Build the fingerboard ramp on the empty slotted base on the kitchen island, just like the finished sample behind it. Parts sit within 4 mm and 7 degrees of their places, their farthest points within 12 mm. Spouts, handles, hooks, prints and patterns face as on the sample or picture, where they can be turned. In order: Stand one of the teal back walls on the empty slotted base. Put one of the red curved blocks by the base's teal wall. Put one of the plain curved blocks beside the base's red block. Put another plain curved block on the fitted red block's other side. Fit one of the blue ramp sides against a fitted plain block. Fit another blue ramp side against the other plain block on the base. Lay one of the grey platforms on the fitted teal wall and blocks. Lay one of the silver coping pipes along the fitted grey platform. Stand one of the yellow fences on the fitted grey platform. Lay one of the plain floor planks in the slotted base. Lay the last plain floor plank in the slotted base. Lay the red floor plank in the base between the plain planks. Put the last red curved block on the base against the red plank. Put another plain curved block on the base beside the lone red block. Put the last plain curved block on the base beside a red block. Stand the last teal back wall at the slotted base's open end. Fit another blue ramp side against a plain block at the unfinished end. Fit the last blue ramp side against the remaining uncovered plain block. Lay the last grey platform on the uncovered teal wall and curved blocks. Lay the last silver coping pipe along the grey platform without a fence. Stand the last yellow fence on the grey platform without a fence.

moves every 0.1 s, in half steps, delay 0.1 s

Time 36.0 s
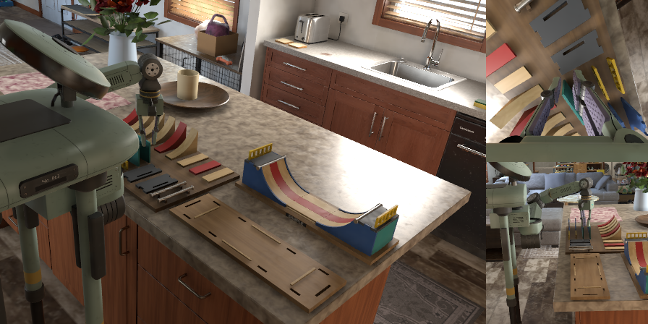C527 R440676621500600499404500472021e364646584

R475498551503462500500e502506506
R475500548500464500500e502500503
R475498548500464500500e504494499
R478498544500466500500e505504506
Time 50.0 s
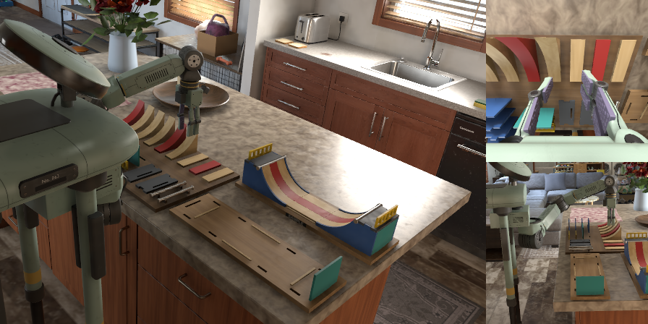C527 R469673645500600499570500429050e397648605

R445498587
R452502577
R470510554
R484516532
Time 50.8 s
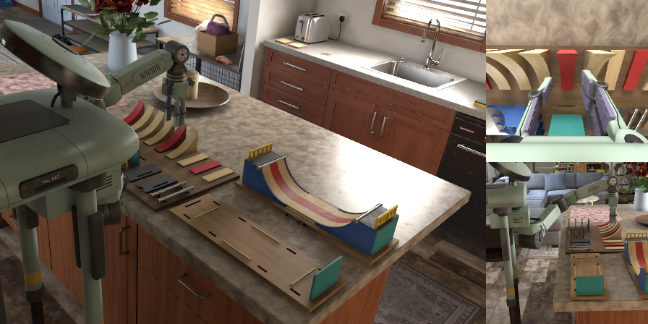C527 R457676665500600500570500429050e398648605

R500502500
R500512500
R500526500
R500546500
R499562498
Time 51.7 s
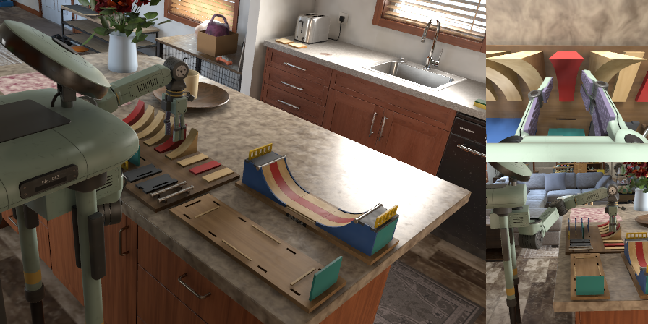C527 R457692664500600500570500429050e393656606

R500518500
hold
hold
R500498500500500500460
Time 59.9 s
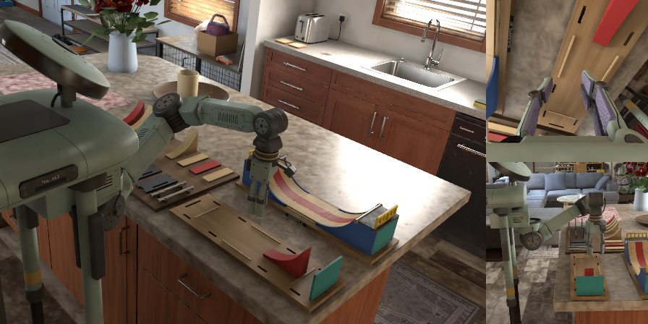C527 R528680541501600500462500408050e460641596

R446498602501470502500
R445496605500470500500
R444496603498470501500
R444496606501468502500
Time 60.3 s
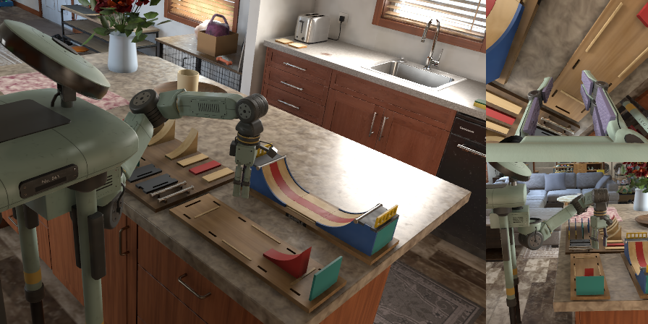C527 R517679562501600500483500401050e441643604

R446496602501468502500
R444494603501468502500
R444494603500468500500
R444496603501470502500
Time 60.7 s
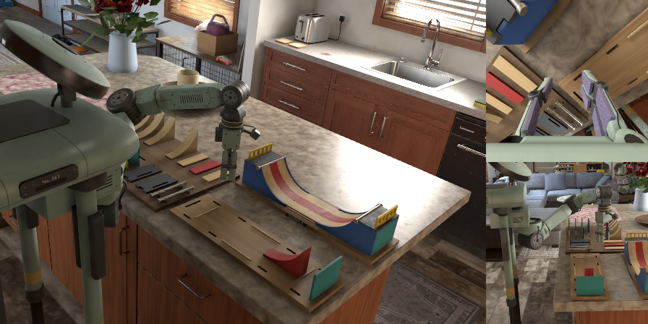C527 R505678584500600500506500400050e423646608

R444496606501470502500
R446496602501470502500
R446496602500468500500
R446496602502468499500
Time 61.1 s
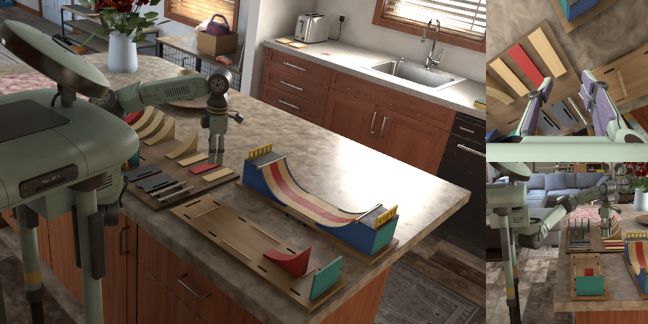C527 R494677605500600499528499404050e409648608

R446496602503470500500
R442496604501470502500
R444496603501470502500
R446496602501468502500
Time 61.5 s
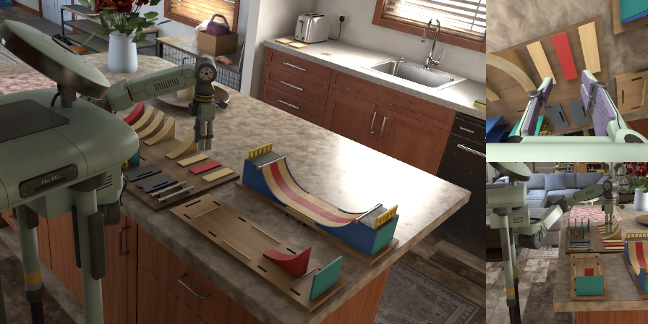C527 R484677624500600500546499411050e401649606

R449494597503470500500
R452496590502472499500
R464496569502480499500
R478498544501488502500
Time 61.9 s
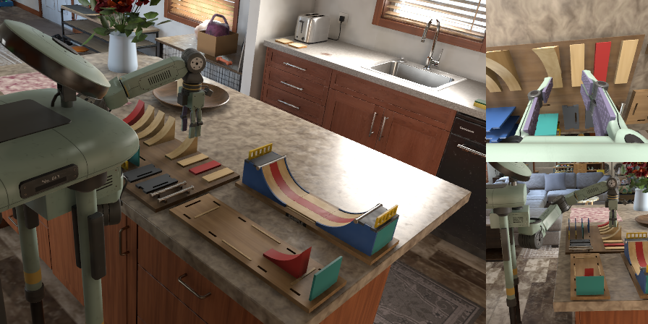C527 R471676647500600499566499425050e399649606

R493498520
R499500506503498500500
hold
hold
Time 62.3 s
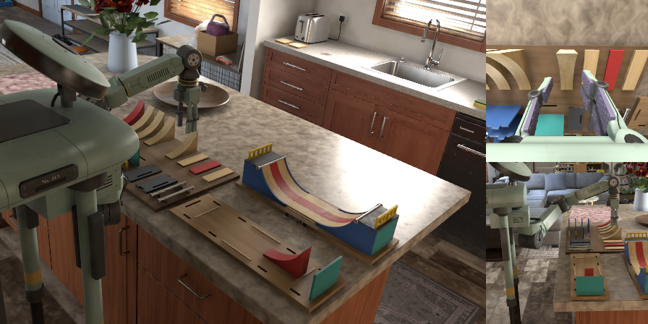C527 R468675653500600500570500429050e400649606

R500510500
R500524500
R500546500e483512500
R499564498e480512500
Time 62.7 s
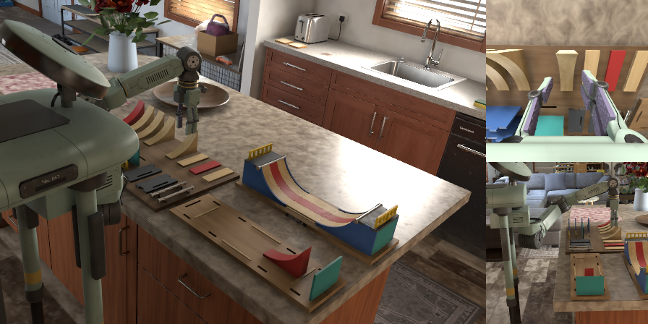C527 R468678653500600500570500429050e398650606

R499574498
R500570500
R500556500
R500536500
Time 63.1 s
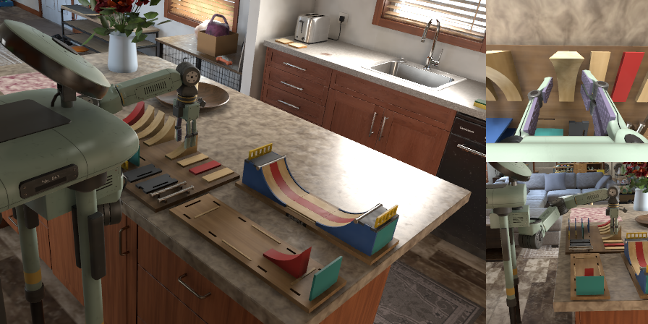C527 R468692653500600500570500429050e394654606

R500516500
hold
hold
R500500500500500500460
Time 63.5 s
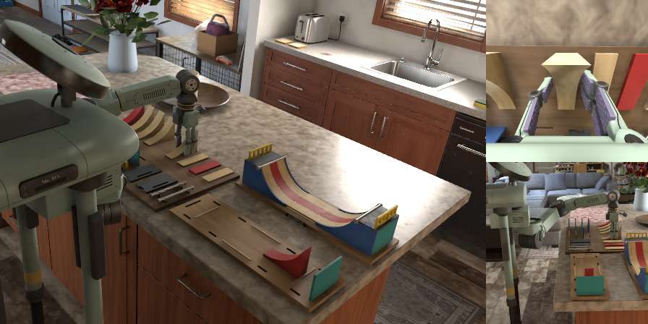C527 R468697653500600500570500429050e393656607

R500500500500500500460
R500500500500500500460
R500500500500500500460
R500500500500500500461
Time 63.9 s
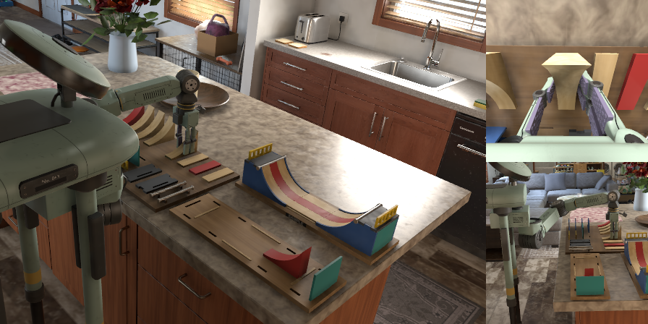C527 R468697653500600500570500429036e393656607

hold
hold
hold
hold
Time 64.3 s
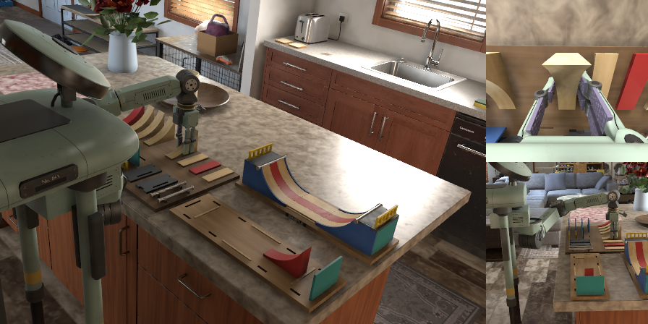C527 R468697653500600500570500429036e393656607

hold
R500486500
R500472497
R508460487500504500500
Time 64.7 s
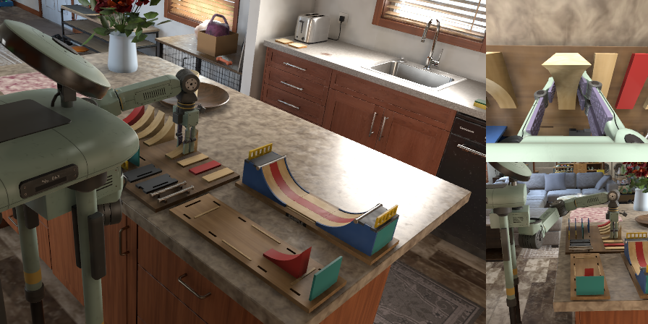C527 R468695653500600500570500429036e393656607

R517462473500508500500
R535474450500516500500
R547490429498524501500
R558498413498528501500
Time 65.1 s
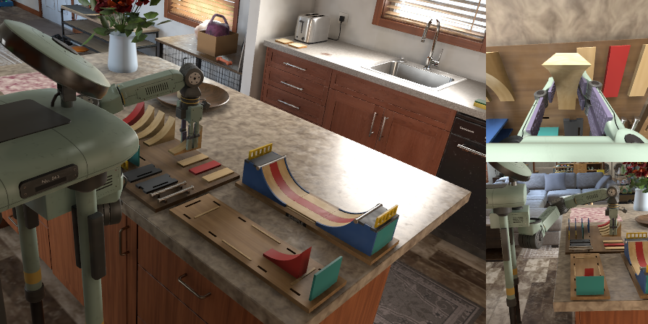C527 R473689645500600500564500423036e395652606

R560498409500530500500
R562496405500530500500
R560496406499530498500
R562496405497530500500
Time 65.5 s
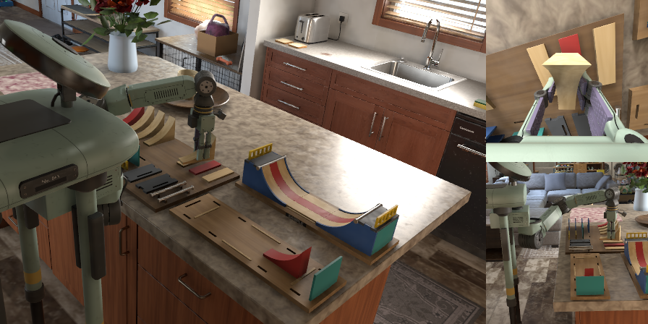C527 R485688626500600501547501412036e399651607

R563498407497532500500
R561498408500530500500
R563498407500530500500
R562496405499530498500
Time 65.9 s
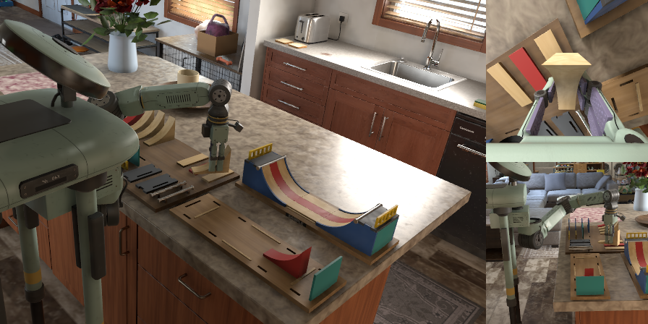C527 R498688607500600501526501404036e409649608

R561496408499530498500
R561496408499530498500
R563496407500530500500
R560498406500530500500
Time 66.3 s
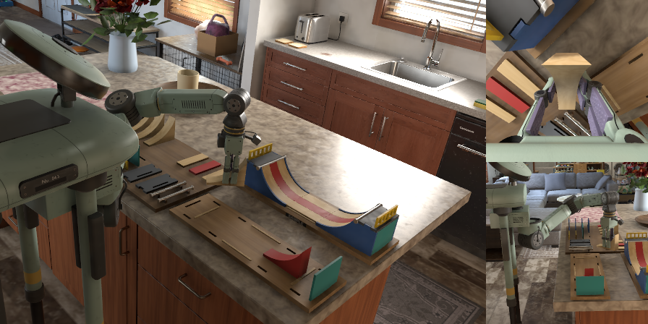C527 R509687590500600500508500400036e423647608

R562498405499532498500
R560496409499530498500
R560496409499530498500
R561496408500530500500
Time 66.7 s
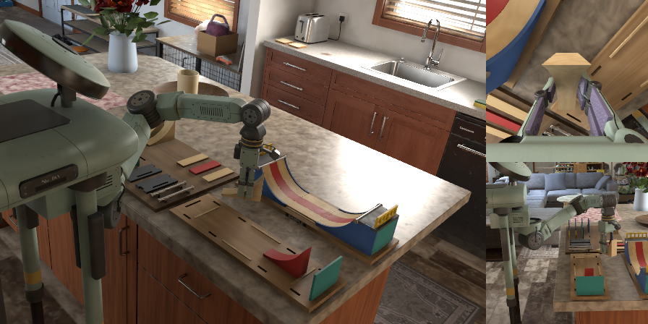C527 R523687568500600500483500401036e441645605

R561496408500530500500
R561496408499530498500e590504461
R560496409499530498500
R561498408499530498500
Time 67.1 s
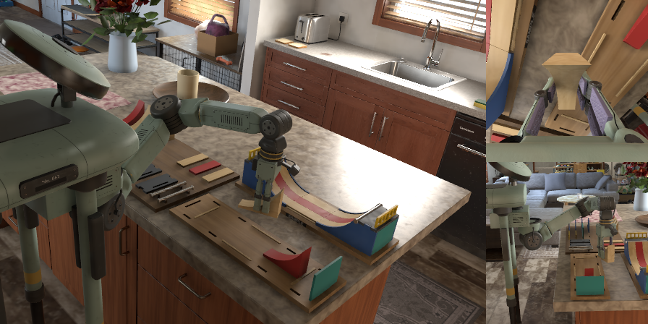C527 R534686551500600500464500407036e459644597

R561498408499530498500
R562496405499530498500
R560496406500530500500
R558496410500528497500
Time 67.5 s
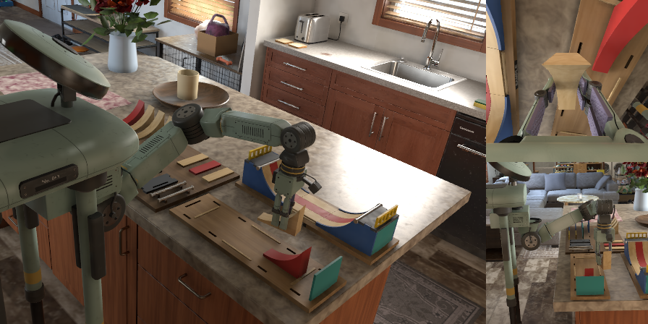C527 R549685529499600500443499418036e477644585

R554500418500526497500
R541512440499520498500
R527526463499514498500
R513534483
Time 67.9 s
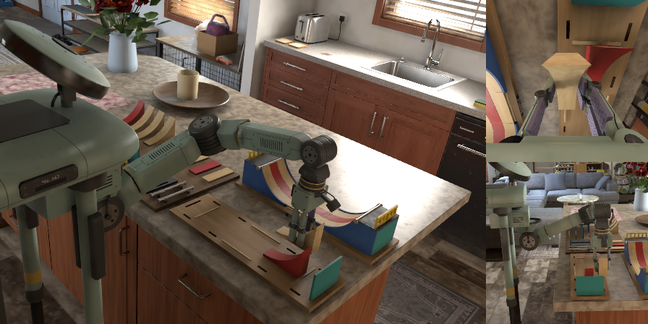C527 R558687514499600500430500429036e490646571

R504532495
R500520500
hold
hold
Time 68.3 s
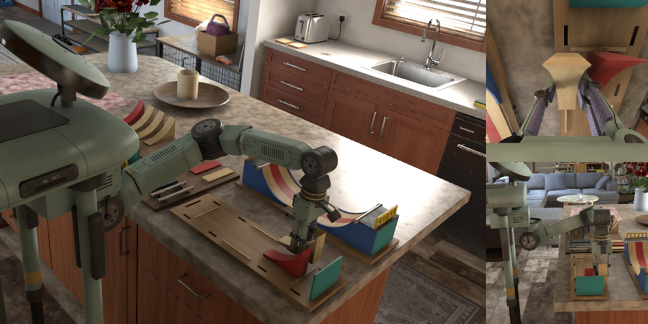C527 R559692513500600500429500430036e492649570

R498500501
R498502501
R500510500
R500518500
R500520500
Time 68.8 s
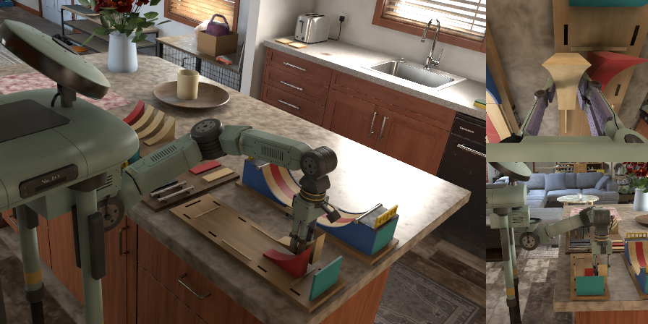C527 R559693513500600500429500430036e492649571

R502518499
R502510499
R502504499500500500510
R500502500500500500506
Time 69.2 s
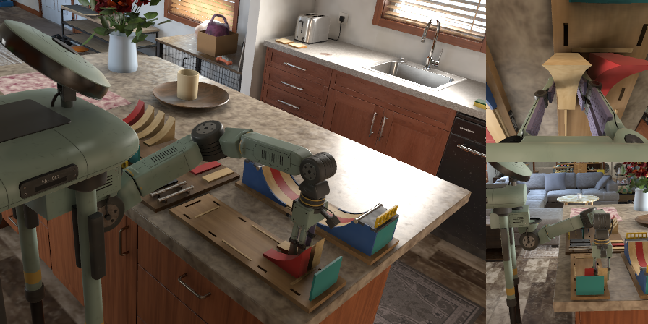C527 R559697513500600500429500430036e492650571

hold
hold
hold
hold
R500484500
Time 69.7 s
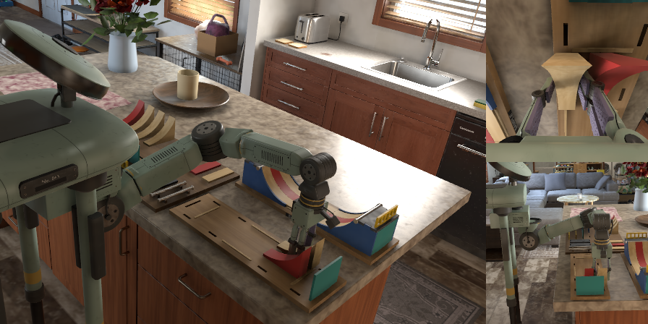C527 R559697513500600500429500430042e492651571

R500464500
R500438500
R498424501500500500508
R489432513500498500500
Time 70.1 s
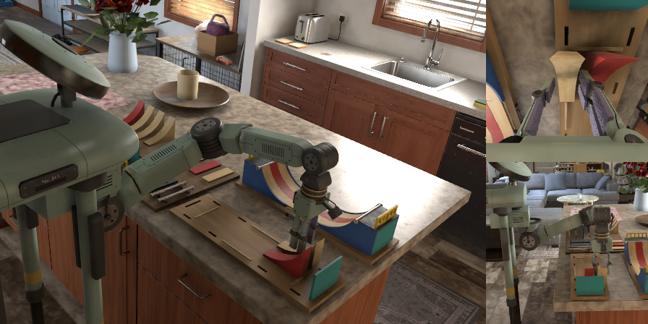C527 R559690513500600500429500430042e492648570

R478452528500492500500
R461476556500484500500
R448490578500478500500
R437498591500476500500
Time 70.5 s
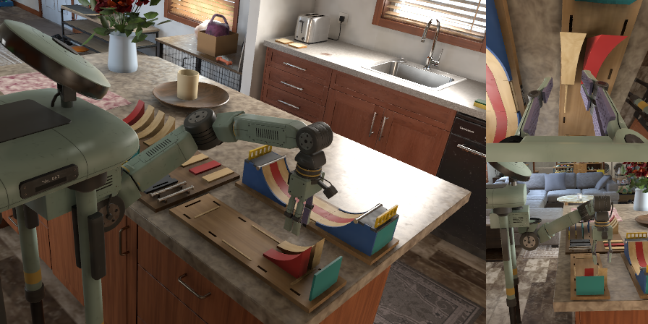C527 R554679521501600500434500424050e487642573

R433498594500474500500
R431498595501474502500
R434498596500474503500
R432498597500472503500
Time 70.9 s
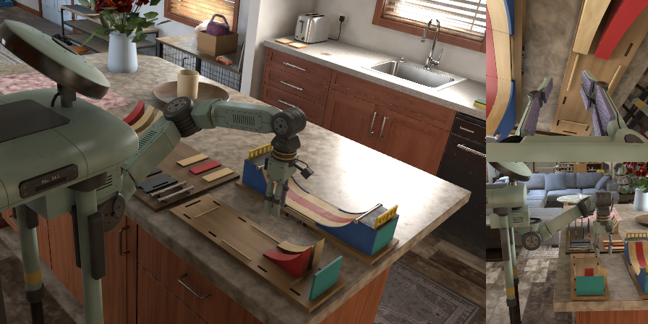C527 R542679537501600500447501415050e470641589

R431498598500472503500
R432498597501474502500
R434498596501474502500
R434500596501474502500e413514534
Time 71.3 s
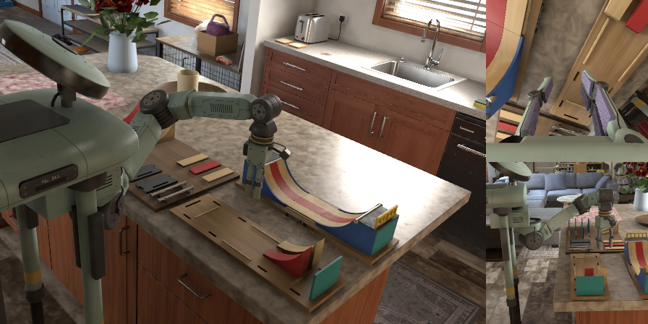C527 R526678560501600500467500406050e451641600

R432500597500472503500
R434498596500474503500
R434498593501474502500
R433498594500474500500
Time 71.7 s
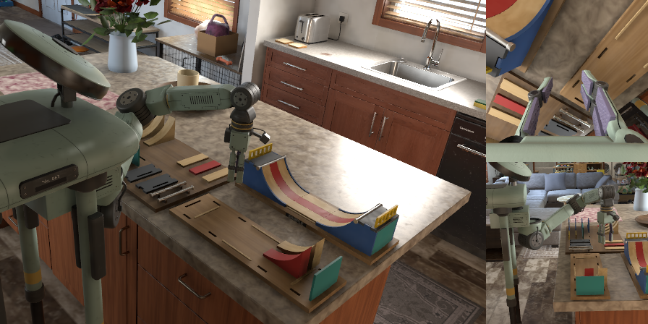C527 R514678578500600500483500401050e433644606

R434498596500474500500
R434498596501474502500
R434498596501472502500
R434496596501472502500
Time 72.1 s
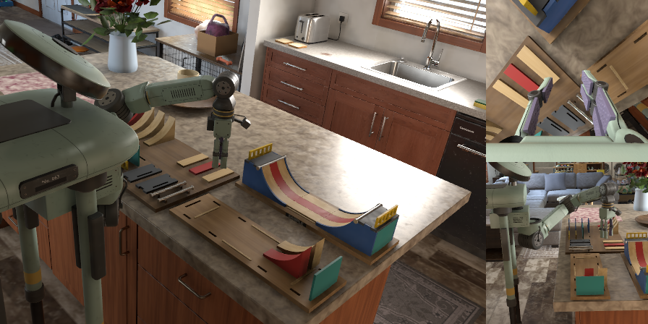C527 R499677600501600500504500400050e416647608

R434496596501474502500
R434498596501474502500
R433500594500474500500e448494486
R432498597500474500500e450482479
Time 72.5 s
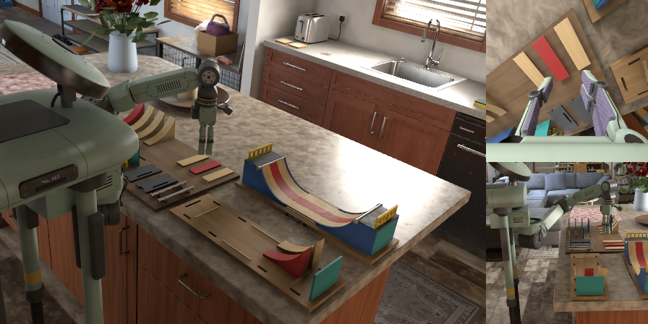C527 R485677620500600500524500403050e403649607

R434496593503474500500
R435496594503474500500
R435498594501474502500
R434498596500474500500
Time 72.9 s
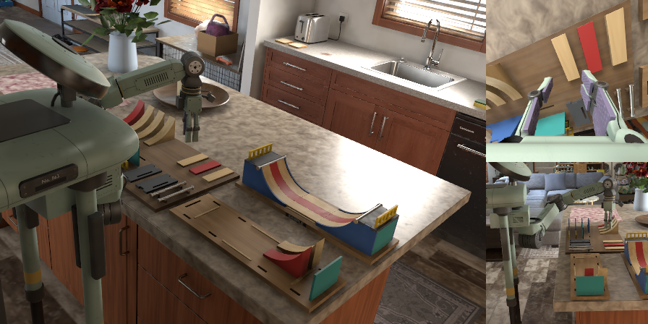C527 R471676640500600500541500409050e395647604

R432498597501474502500
R433498594503474500500
R435498594503474500500
R439498589502474499500
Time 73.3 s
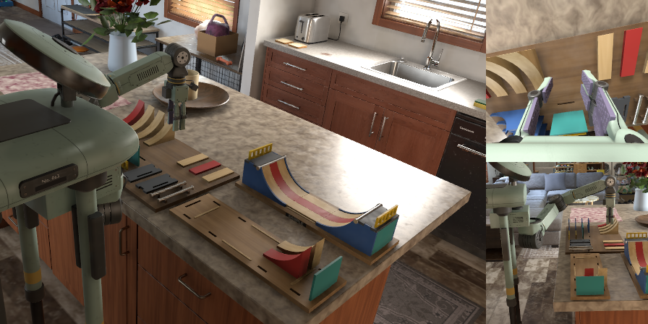C527 R457676659500600499558499418050e394647604

R443498584501476502500
R459498562501484502500
R475498541503490500500
R490498520503494500500
